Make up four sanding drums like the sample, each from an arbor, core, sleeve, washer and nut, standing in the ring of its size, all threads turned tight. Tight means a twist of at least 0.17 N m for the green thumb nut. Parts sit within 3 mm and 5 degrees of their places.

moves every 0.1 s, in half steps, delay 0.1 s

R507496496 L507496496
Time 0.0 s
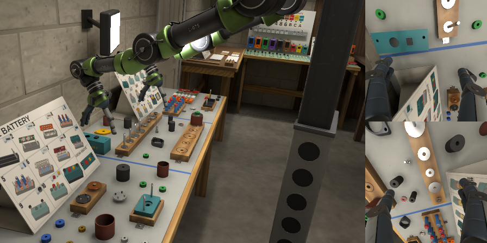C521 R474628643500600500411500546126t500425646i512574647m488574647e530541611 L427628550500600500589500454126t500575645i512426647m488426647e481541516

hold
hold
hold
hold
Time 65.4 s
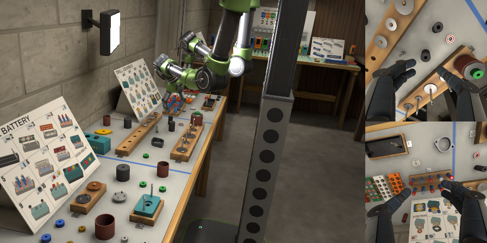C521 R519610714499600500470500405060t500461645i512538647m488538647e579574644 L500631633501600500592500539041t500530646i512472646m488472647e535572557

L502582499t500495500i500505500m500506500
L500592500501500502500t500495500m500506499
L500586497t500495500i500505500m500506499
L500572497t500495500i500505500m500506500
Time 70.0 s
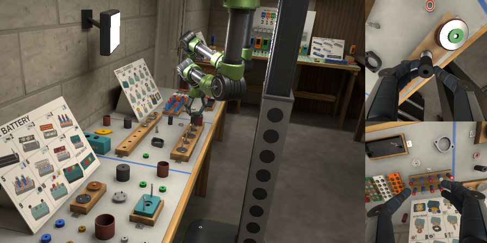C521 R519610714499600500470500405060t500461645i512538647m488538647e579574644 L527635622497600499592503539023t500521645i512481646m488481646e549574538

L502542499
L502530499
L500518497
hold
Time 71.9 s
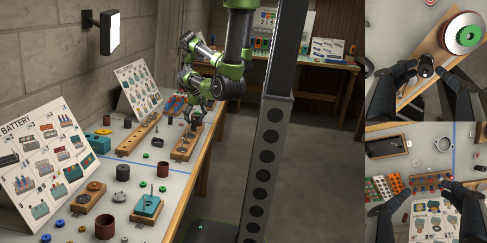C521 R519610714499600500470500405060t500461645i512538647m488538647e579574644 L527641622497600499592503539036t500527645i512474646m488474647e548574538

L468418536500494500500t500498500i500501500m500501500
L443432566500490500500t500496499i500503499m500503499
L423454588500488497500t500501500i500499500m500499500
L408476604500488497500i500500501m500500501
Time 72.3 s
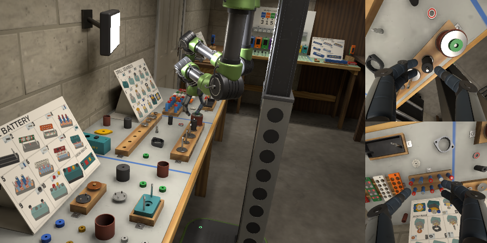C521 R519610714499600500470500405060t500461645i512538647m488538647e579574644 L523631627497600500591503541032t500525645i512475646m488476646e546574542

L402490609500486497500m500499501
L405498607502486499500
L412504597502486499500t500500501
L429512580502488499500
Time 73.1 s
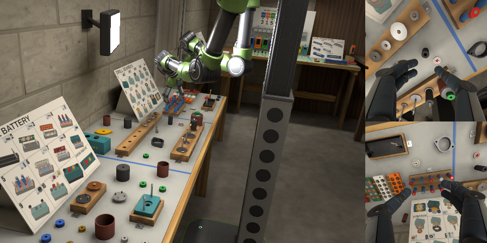C521 R519610714499600500470500405060t500461645i512538647m488538647e579574644 L498631655500600499585500553033t500526646i512475647m488475647e528567572

hold
hold
hold
hold
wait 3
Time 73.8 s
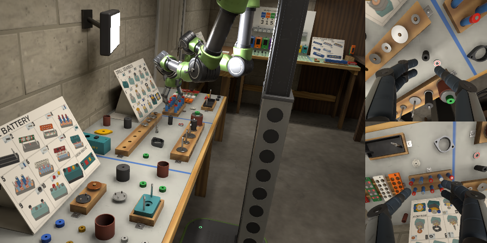C521 R519610714499600500470500405060t500461645i512538647m488538647e579574644 L498631655500600500584501554033t500526646i512475647m488475647e528567572

hold
L503498495
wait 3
L502526499
L502554499502500499500t500495500i500505500m500505500
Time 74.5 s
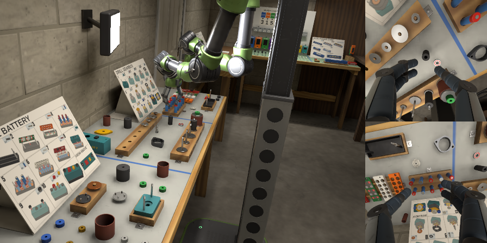C521 R519610714499600500470500405060t500461645i512538647m488538647e579574644 L498631655500600500584501554033t500526646i512475647m488475647e528567572

L503582497t500494500i500506500
L500592497t500494500i500506500m500506500
L500586497t500494500i500506500m500506500
L502572496t500494500i500506500m500506500
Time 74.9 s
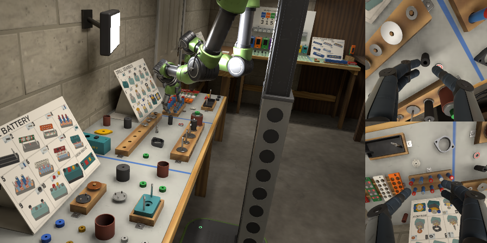C521 R519610714499600500470500405060t500461645i512538647m488538647e579574644 L498643655500600500584500554022t500520646i512481647m488480647e527566573

L502548496t500494500i500506500m500506500
Lt500499500i500501500m500506500
L502512496500498500500t500495498i500504498m500503499
Lt500490495i500508496m500506497
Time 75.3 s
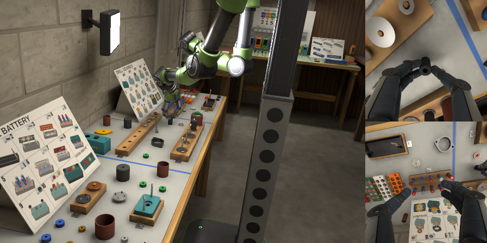C521 R519610714499600500470500405060t500461645i512538647m488538647e579574644 L498650655500600500584500554017t500518647i512483648m488485648e526565576

Lt500485494i500512496m500509496
Li500512496
hold
hold
L502486496
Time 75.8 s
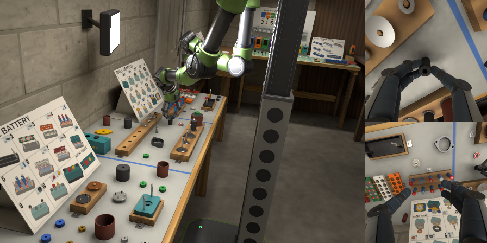C521 R519610714499600500470500405060t500461645i512538647m488538647e579574644 L498651655500600500584500555014t500516645i512484647m488485647e526565576

L502468496
L502440496500498500500
L502416496500496500500
L504392486500494500500
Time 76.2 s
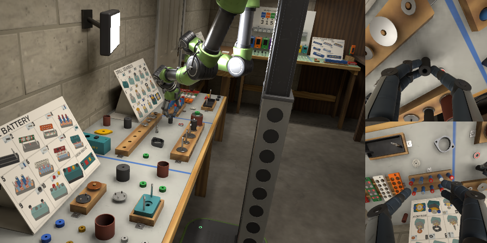C521 R519610714499600500470500405060t500461645i512538647m488538647e579574644 L498647655500600500584500555014t500516645i512483647m488485647e527566574

L509378471500492500500
L517382440500492500500
L525400410500492500500
L532432379
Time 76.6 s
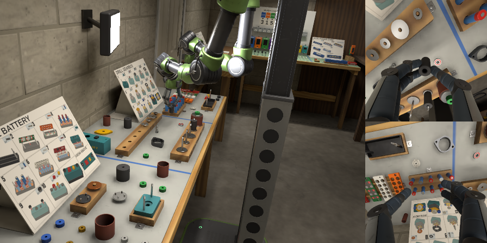C521 R519610714499600500470500405060t500461645i512538647m488538647e579574644 L499630652500600501582500558014t500516645i512483647m488485647e530569568

L536460362500494500500
L541482353499494498500
L542494350499492498500
L542498350497492500500
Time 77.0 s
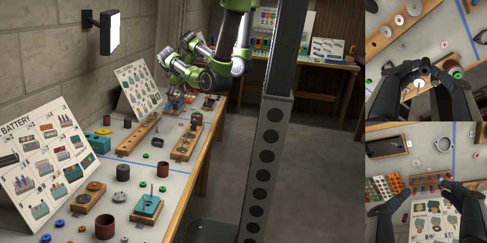C521 R519610714499600500470500405060t500461645i512538647m488538647e579574644 L504622633500600501580499560014t500516645i512483647m488485647e540573551

L542500350498492501500
L542500350498494501500
L540500351500494500500
L540502357499494498500
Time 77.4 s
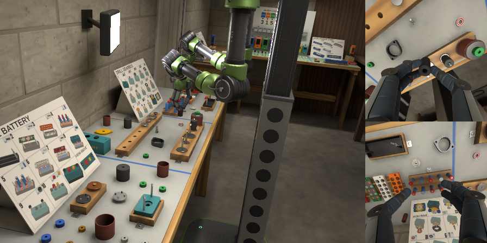C521 R519610714499600500470500405060t500461645i512538647m488538647e579574644 L511622607500600501577499564014t500516645i512483647m488485647e557573530

L539508368497492500500
L531516393497492500500
L524522421
L515518453498496501500
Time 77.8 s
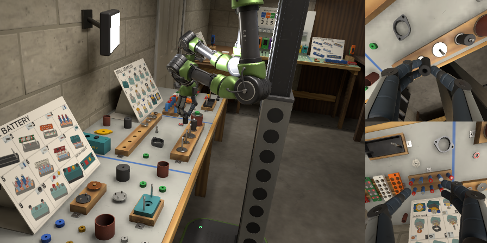C521 R519610714499600500470500405060t500461645i512538647m488538647e579574644 L516623589500600501575499567014t500516645i512483647m488485647e569570523

hold
hold
hold
L503500497
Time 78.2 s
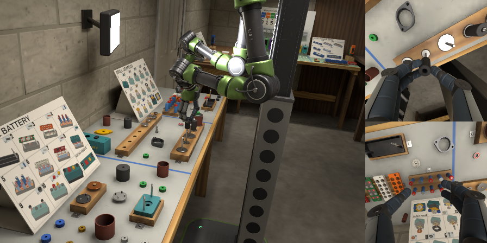C521 R519610714499600500470500405060t500461645i512538647m488538647e579574644 L517625584500600500573500568014t500516645i512483647m488485647e575568521

hold
hold
hold
hold
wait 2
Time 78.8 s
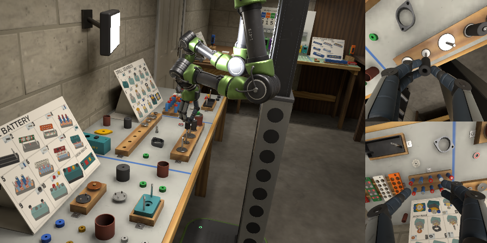C521 R519610714499600500470500405060t500461645i512538647m488538647e579574644 L518625583500600500573500568014t500516645i512483647m488485647e575568521

L500500500
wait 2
L501502502500500503500
L501506502502500506500
L504512502
L503520500
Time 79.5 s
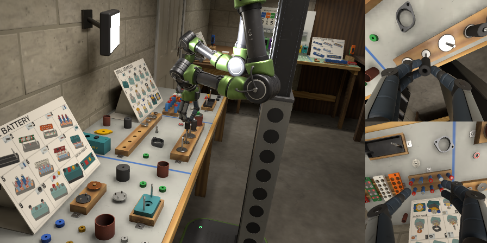C521 R519610714499600500470500405060t500461645i512538647m488538647e579574644 L517626584498600500573501568014t500516645i512483647m488485647e575568521

L503532500
L500544500
L500554500
L500558500
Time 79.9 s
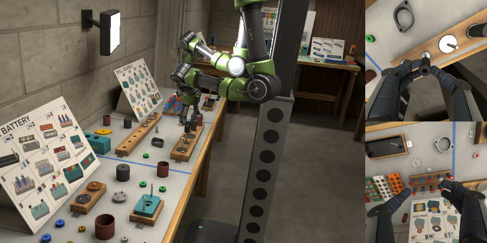C521 R519610714499600500470500405060t500461645i512538647m488538647e579574644 L518631584498600501573501568014t500516645i512483647m488485647e575567520

L502558499
L502552499
L502542499
L502530499
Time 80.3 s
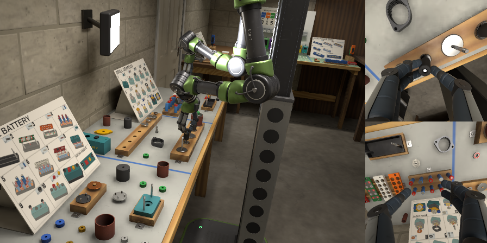C521 R519610714499600500470500405060t500461645i512538647m488538647e579574644 L518639584498600501573501568014t500516645i512483647m488485647e574568521

L502518499
hold
hold
hold
Lt500491497i500510497m500507498
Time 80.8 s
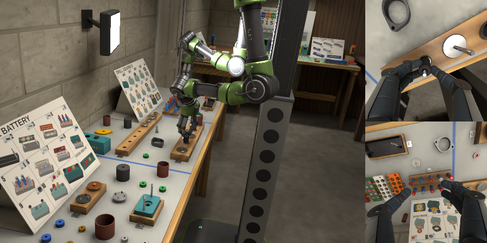C521 R519610714499600500470500405060t500461645i512538647m488538647e579574644 L518642584497600501573501568015t500516645i512483647m488485647e574568521

L502502499t500497499i500503499m500503499
Lt500501500i500499500m500499500
Lt500502500i500498500m500498500
Lt500503500i500497500m500497500
Lt500504500i500496500m500496500
Lt500505500i500495500m500494500
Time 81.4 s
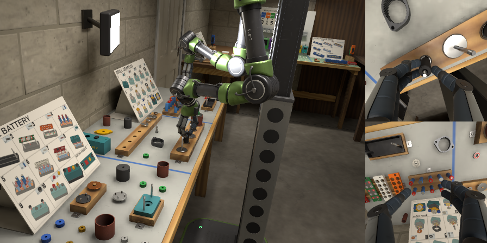C521 R519610714499600500470500405060t500461645i512538647m488538647e579574644 L518643584497600501573501568022t500520646i512480647m488482647e574568521

Li500497500
L502498499m500497500
L502482499m500499500
L500460500t500501500m500499500
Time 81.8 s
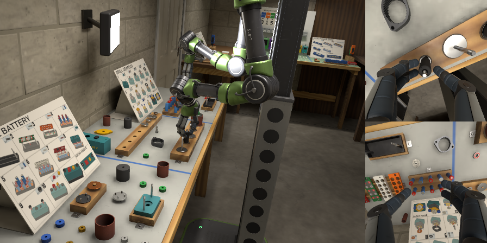C521 R519610714499600500470500405060t500461645i512538647m488538647e579574644 L518642584497600501573501568029t500523646i512477647m488477647e574568521

L488436508500494500500t500510500i500491500m500491500
L472420519500486500500i500490500m500490500
L445426537499476498500
L418446555499470498500
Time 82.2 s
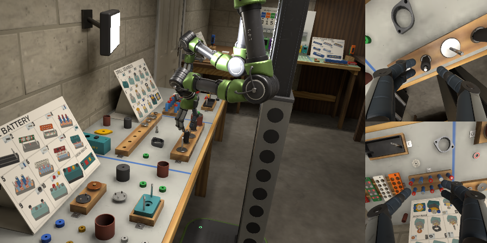C521 R519610714499600500470500405060t500461645i512538647m488538647e579574644 L514632586497600501569501572047t500532646i512469647m488469647e573569522

L399468570499466498500
L387484577500464500500
L382492581500464500500
L382496581500464500500
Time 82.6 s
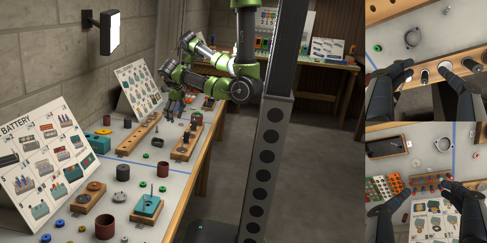C521 R519610714499600500470500405060t500461645i512538647m488538647e579574644 L500628596498600500557501582049t500533646i512467647m488467647e563572529

L382498581502462499500
L384498580502462499500
L383498578502462499500
L381498580501464502500
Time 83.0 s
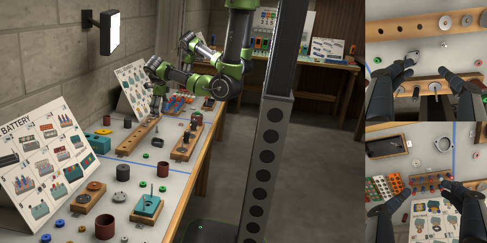C521 R519610714499600500470500405060t500461645i512538647m488538647e579574644 L482628608500600499540501592049t500533646i512467647m488467647e547574541

L381496580501464502500
L382496581501464502500
L384502580501462502500
L385510579501462502500
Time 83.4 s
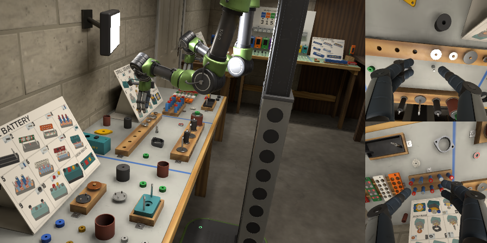C521 R519610714499600500470500405060t500461645i512538647m488538647e579574644 L463628620500600499521501598049t500533646i512467647m488467647e532572552

L396528572501462502500
L411546562501464502500
L436560542503464500500
L461562526503464500500
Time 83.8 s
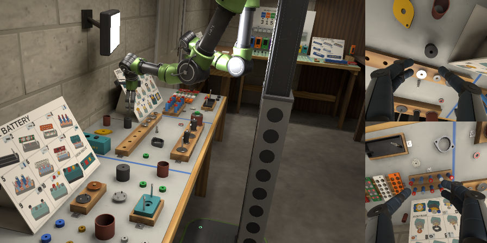C521 R519610714499600500470500405060t500461645i512538647m488538647e579574644 L447633631500600499501501600049t500533646i512467647m488467647e517567563

L482548510501470502500
L496530501
hold
hold
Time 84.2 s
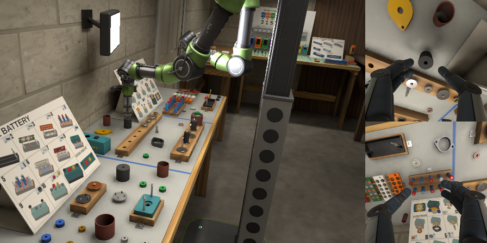C521 R519610714499600500470500405060t500461645i512538647m488538647e579574644 L443640634500600500486500599049t500533646i512467647m488467647e513564566

hold
hold
hold
L502498499
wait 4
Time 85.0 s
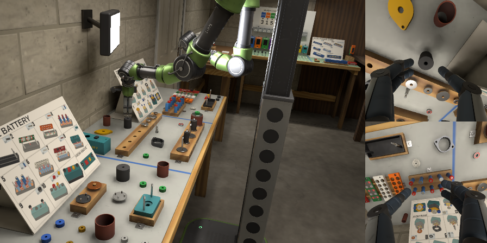C521 R519610714499600500470500405060t500461645i512538647m488538647e579574644 L443640634500600500486500599049t500533646i512467647m488467647e513564566

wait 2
L503522497t500495500i500506500m500505500
L505544496502500499500
L506560498t500495500i500506500m500505500
L503556497t500495500i500506500m500506500
L503540497t500495500i500506500m500506500
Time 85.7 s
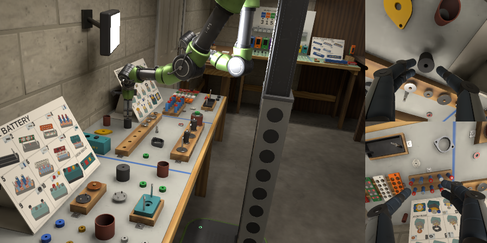C521 R519610714499600500470500405060t500461645i512538647m488538647e579574644 L444645634501600500486500599040t500529646i512473647m488472647e512563567

Lt500495500i500506500m500506500
L502508499t500499499i500502499m500501499
Lt500494498i500505498m500504498
Lt500489497i500509497m500508498
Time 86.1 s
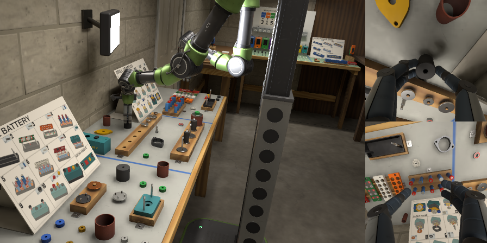C521 R519610714499600500470500405060t500461645i512538647m488538647e579574644 L444650634501600500486500599033t500526646i512476647m488475647e510562568

Lt500486496i500511497m500510498
hold
Lm500510497
L503498497t500488496i500511497
L503486497
L503468497
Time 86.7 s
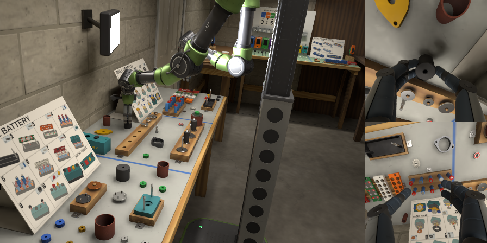C521 R519610714499600500470500405060t500461645i512538647m488538647e579574644 L444650634501600500486500599031t500524645i512477647m488476646e510562568

L500440497500496500500
L502414496500494500500
L511390488500492500500
L523376477500492500500
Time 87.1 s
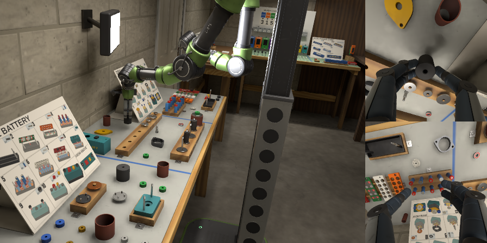C521 R519610714499600500470500405060t500461645i512538647m488538647e579574644 L444640634500600500484500599031t500524645i512477647m488476646e514565565

L544382453500492500500
L564400431500490500500
L586434409500490500500
L599462398500490500500
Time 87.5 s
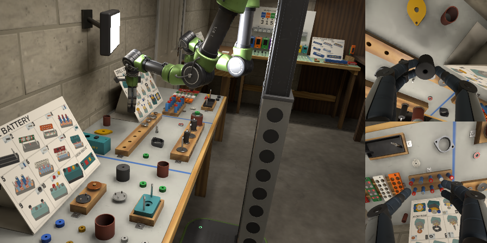C521 R519610714499600500470500405060t500461645i512538647m488538647e579574644 L450625627500600501480499598031t500524645i512477647m488476646e522569560

L608482390499492498500
L610492388499492498500
L608498387499492498500
L608500387499492498500
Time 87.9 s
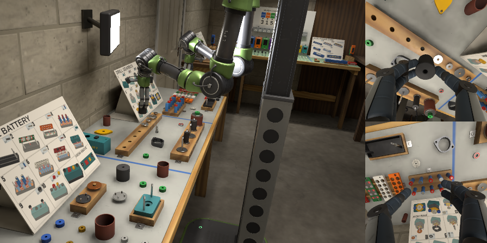C521 R519610714499600500470500405060t500461645i512538647m488538647e579574644 L468621609500600501475499597031t500524645i512477647m488476646e544574543

L608500387499492498500
L610500388499492498500
L610498388499490498500
L610498388500490500500
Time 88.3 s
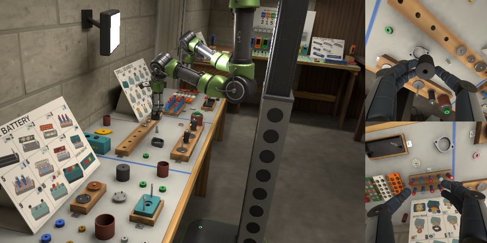C521 R519610714499600500470500405060t500461645i512538647m488538647e579574644 L482622594500600501471499596031t500524645i512477647m488476646e559573534

L608498390498492501500
L608500390498492501500
L605504395499492498500
L597508402499490498500
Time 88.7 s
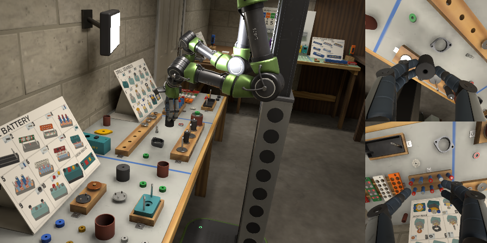C521 R519610714499600500470500405060t500461645i512538647m488538647e579574644 L499622577500600501467499594031t500524645i512477647m488476646e581567525

L579516420499490498500
L559522440
L536518466500494500500
hold
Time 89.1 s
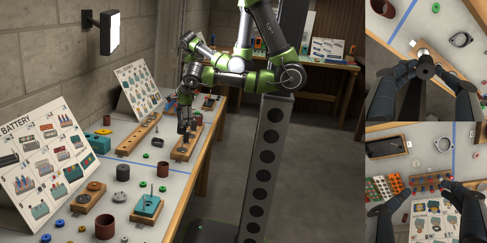C521 R519610714499600500470500405060t500461645i512538647m488538647e579574644 L511624565500600501462500593031t500524645i512477647m488476646e599557527

hold
L502502496
hold
hold
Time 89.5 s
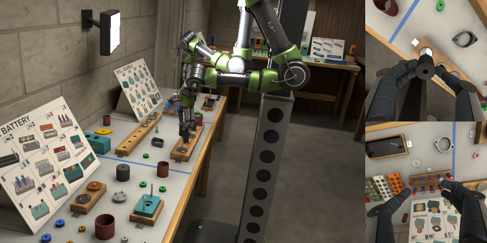C521 R519610714499600500470500405060t500461645i512538647m488538647e579574644 L512625564500600501461499592031t500524645i512477647m488476646e602555529

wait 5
L500500500
hold
hold
L498502501498500501500
L498504504496500501500
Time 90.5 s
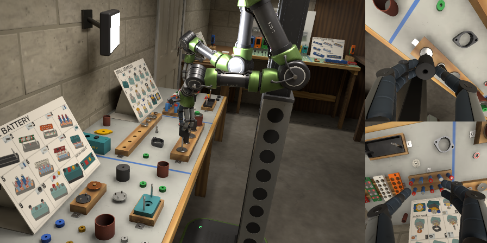C521 R519610714499600500470500405060t500461645i512538647m488538647e579574644 L512625564500600501461499592031t500524645i512477647m488476646e602555529

L498512504
L500520503
L500532500
L502542499
